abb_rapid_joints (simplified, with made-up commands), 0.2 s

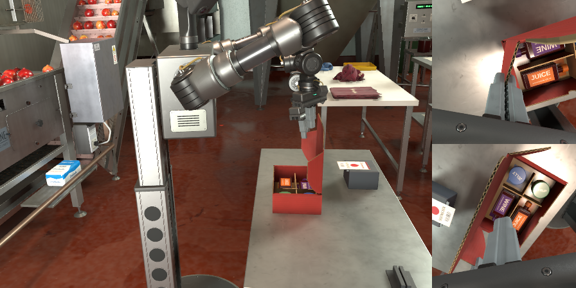R joints 120 18 -107 120 -69 15 70, 454 -113 300, 9 2 -100, -85 -52 -9, 0. L joints 109 12 -115 115 -59 -1 -28, 474 69 200, 14 -11 -98, -63 -78 0, 2. Torso joints 805. Base. Camera 148 -1401 705, -1 94 -34, 100 0 -4
T_ROB_R: MoveAbsJ [119.8,17.7,-106.8,119.9,-69.4,15.5,70.3], v10, fine, tool0;
T_ROB_R: g_MoveTo 0.0;
T_ROB_L: MoveAbsJ [109.0,12.1,-115.1,115.2,-58.8,-0.7,-27.9], v10, fine, tool0;
T_ROB_L: g_MoveTo 2.0;
Set_torso [804.6];
Set_base [0.0,0.0,0.0];

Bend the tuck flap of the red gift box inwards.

T_ROB_R: MoveAbsJ [119.3,16.7,-105.3,109.1,-68.3,20.7,81.6], v300, fine, tool0;
T_ROB_L: MoveAbsJ [108.9,14.4,-116.0,113.6,-56.7,1.2,-43.5], v60, fine, tool0;
T_ROB_L: g_MoveTo 0.0;
